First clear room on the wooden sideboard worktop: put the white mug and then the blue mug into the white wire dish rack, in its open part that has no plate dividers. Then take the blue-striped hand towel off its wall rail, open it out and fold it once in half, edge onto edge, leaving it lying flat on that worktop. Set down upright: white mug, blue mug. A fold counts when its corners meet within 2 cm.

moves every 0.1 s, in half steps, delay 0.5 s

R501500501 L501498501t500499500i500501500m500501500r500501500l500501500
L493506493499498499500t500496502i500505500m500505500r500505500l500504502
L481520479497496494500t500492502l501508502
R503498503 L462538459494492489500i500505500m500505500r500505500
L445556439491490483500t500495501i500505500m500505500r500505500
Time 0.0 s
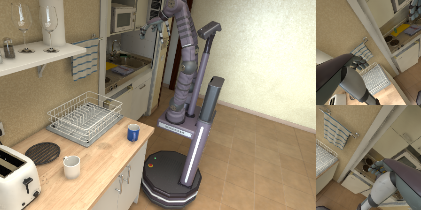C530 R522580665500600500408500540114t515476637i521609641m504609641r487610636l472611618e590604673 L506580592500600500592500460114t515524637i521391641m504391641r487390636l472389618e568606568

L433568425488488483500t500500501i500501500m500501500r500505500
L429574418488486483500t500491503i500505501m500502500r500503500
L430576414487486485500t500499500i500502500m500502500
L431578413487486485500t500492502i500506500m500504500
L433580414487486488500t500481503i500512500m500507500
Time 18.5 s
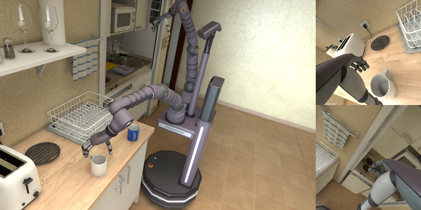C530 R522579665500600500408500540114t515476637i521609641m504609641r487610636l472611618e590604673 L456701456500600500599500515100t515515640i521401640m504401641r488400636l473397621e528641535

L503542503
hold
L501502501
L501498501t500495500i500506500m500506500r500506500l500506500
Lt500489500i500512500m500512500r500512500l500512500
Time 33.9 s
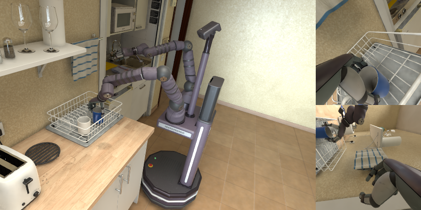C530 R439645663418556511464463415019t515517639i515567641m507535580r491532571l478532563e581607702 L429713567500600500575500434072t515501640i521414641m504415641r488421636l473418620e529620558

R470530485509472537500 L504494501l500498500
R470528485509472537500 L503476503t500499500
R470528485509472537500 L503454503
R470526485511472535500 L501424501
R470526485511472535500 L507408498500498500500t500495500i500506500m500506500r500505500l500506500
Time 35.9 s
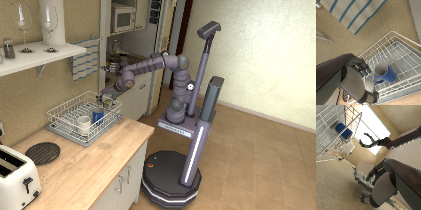C530 R417661650411487457544489411019t515517639i515567641m507535580r491532571l478532563e541637713 L446687555486599492597511477054t515493640i521424641m504424641r488423636l473421621e560604578

L533486482497476506500
L521490490499486504500
hold
hold
hold
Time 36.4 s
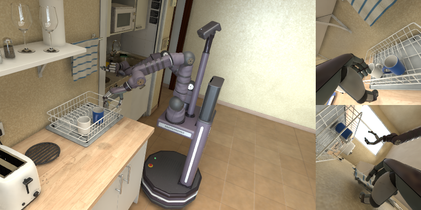C530 R417661650411487457544489411019t515517639i515567641m507535580r491532571l478532563e541637713 L457682547481597484598520508050t515490640i521425640m504425640r488423636l473421621e569601595

hold
hold
R504496501
R506494503
hold
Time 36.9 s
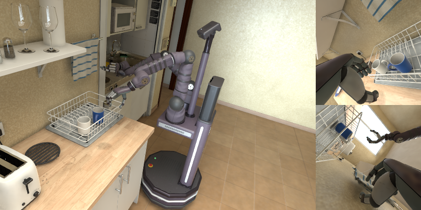C530 R417661650411487457544489411019t515517639i515567641m507535580r491532571l478532563e541637713 L461680545480596481595524519052t515492640i521425640m504425640r488423636l473421621e571602602

R504496501
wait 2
Lt500501500i500498500m500501500
Lt500508501i499490502m500513493r500508497l499502500
Lt500519501i497478502m501531475r501528484l499517496
Lt500527499i495472500m502535457r502539461l501542476
Lt501519498i496478498m503523453r503533449l504541457
Lt500513497i497489498m502508469r502514456l504524452
Lt500506498
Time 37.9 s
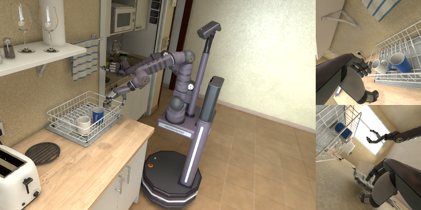C530 R418661650411487457544489411019t515517639i515567641m507535580r491532571l478532563e542636713 L461680545480596481595524518052t515492640i521424640m504425640r488423636l473421621e571602602

Lm500500496r500499490l502500487
Lr500500497l501499496
R500496492 Lt500488502i500512500
R494490478 Lt500488502l500500499
R488484461 Lt500485502i500511500
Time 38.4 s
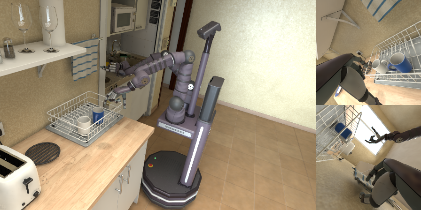C530 R418661650411487457544489411019t515517639i515567641m507535580r491532571l478532563e542636713 L461680545480596481595524519078t515521639i515391641m507465584r491468580l476469576e571602602

R482482450 L504498498i500512500
R479486444 Li500512500
R477492443 Li500512500
R480496445 Lt500496498i500512500
R482496452 Lt500492499i500505500
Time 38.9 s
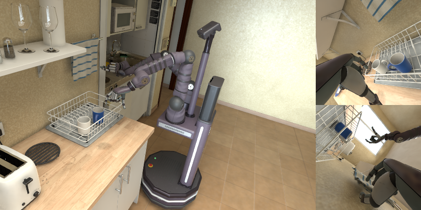C530 R417661649411487457544489411019t515517639i515567641m507535580r491532571l478532563e541637713 L461680545480596481595524518068t515516639i515401641m507465580r491468570l478468563e571602602

R488496464 Lt500491500i500505500
R494498480 Lt500490500
Lt500499500i500505499m500500499
L503496503t500500499i500501500
Rt500505500i500494500 Lt500499499
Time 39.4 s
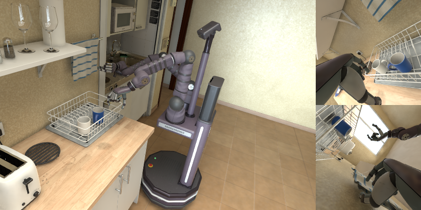C530 R412658637411487457544489411019t515517639i515567641m507535580r491532571l478532563e536640706 L461680544480596481595524518048t515506640i515420641m507465580r491468570l478469563e571602602

Lt500497500
Rt500505500i500494500 Lt500497500
Rt500504500i500494500 Lt500500501i500501500
Rt500504500i500494500 Lt501495500i501507499m500500499r500500499l500500499
Rt500504500i500494499 Lt500498500i500499500m500500501r501500500l500499500
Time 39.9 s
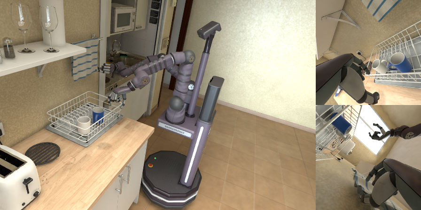C530 R410658632411487457544489411019t515517639i515567641m507535580r491532571l478532563e535641703 L461680544480596481595524518036t515496640i515426640m507465580r491468570l478469563e571602602

Rt500504500i500494499 Li500497500m500500501r500500501l500500501
Rt500504500i500495500 Lr500500501l500500501
Rt500504500i500496500 Lt500501500i500499500
Rt500504500i500495500
Rt500504500i500495500
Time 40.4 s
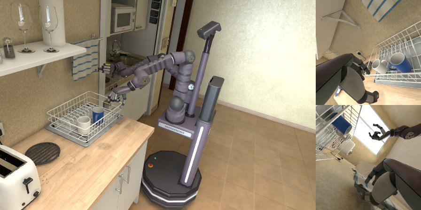C530 R410658632411487457544489411007t515524639i515557641m507535580r491532571l478532563e534641703 L461680545480596481595524519031t515492640i515427640m507465579r491468570l478469562e571602602

Rt500505500i500495500
Rt499505500i500495500
Rt499506499i500494499
Rt500503499i500497499
Rt501510498i502490496m500500499r500500498l500500499
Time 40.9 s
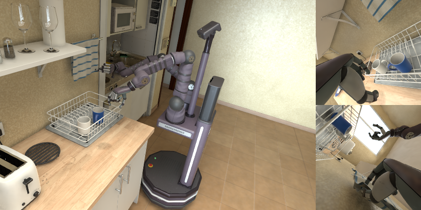C530 R410658632411487457544489411000t516530640i515549641m507535580r491532571l478532563e534641703 L461680545480596481595524518032t515491640i515424641m507465580r491468571l478468563e571602602

Rt501516496i503485493m500500496r500500496l500500497
Rt502520493i504481490
Rm500500496r500500496l500500497
Ri504480490m500500496r500501496l500501497
Rt502520494m500500496l500501497
Rm500500496r500501497l500501497
Rm500500496r500501497l500501497
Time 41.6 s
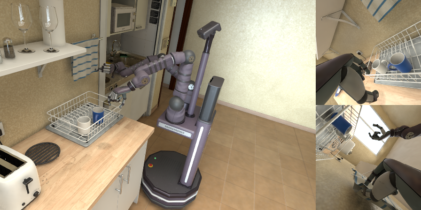C530 R410658632411487457544489411000t515532641i515547642m507535579r491532568l478532562e534641703 L461680545480596481595524518032t515491640i515424641m507465580r491468571l478468563e571602602

Rm500500496r500501497l500501497
R506496500496498499500m500500496r500501497l500501497 L503496500501500501500
R510492495491496495500m500501497r500501498 L501494501504500504500
R517486491484492488500m500501497r500502498l500501498 L500488503510498510500
R524482484477488484500m500501498l499501499 L500482503515498514500
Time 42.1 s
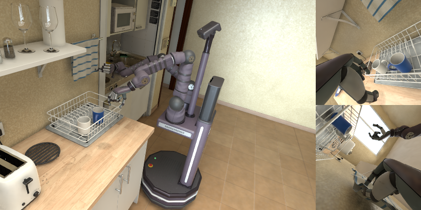C530 R410658632411487457544489411000t515531640i515546642m507536572r491533563l478533557e534641703 L461680545480596481595524518032t515491640i515424641m507465580r491468571l478468563e571602602

R528478482471486478500l499501499 L499478504516498518500
R531478479467484477500 L497478506517498519500
R531476479467484477500 L497478506519498521500
R531476479467484477500 L497478506520498519500
R531478479467484474500 L499478504520498519500
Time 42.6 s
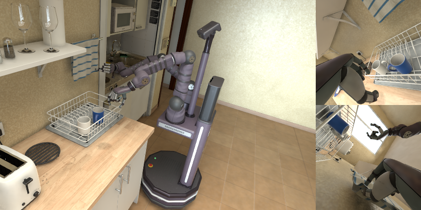C530 R411658631411488456546483413000t515531640i515546642m507537567r491535558l478534553e534641703 L461680545478596483595525519032t515491640i515424641m507465580r491468571l478468563e572602601

R532476478465484475500 L499478504520498519500
R531476479465484475500 L499478507519498521500
R532476478467484477500 L497478506519498521500
R532478478465484475500 L497480506519498521500
R531478479467484474500 L497480506519498521500
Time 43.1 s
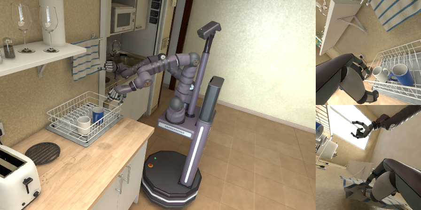C530 R417653626415492448550456425000t515531640i515546642m507537566r491536558l477535552e535642704 L459675546465593495590535525032t515491640i515424641m507465580r491468571l478468563e579602593

R531478479465484475500 L499480507519498521500
R531478479467484477500 L499478507519498521500
R532478478467484477500 L497478506520498519500
R532476475467486474500 L497478506522498521500
R535470469468486473500 L496478507522498523500
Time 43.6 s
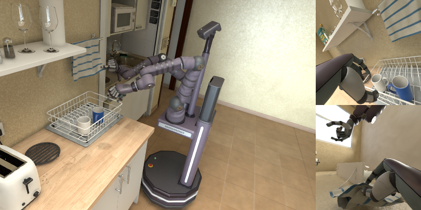C530 R423649621420493440547430446000t514532640i515546642m507537566r491536558l477535552e535642706 L457670548451587508584544532032t515491640i515424641m507465580r491468571l478468563e586604582

R539462462470490471500 L495474509525498526500
R544450454471494470500 L495472509528498529500e533560399
R547442445474498470500 L493472510531496532500e530574390
R548434438479502469500 L493472510531496532500e524586385
R546432434482504469500 L492472512531496532500e513592388
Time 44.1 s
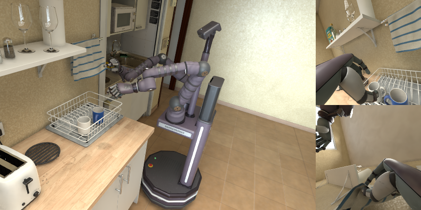C530 R429644615426492433536412471000t514532640i515546642m507537566r491536558l477535552e535642706 L455666550439577519576551541032t515491640i515424641m507465580r491468571l478468563e592609570

R548428432485506469500 L490472513531498532500e504598391
R548428432488506469500 L490472513532498533500
R548428432488506469500 L490472513532498533500
R548426432488506469500 L490472513532496533500
R550428429488506469500 L492472514531496532500
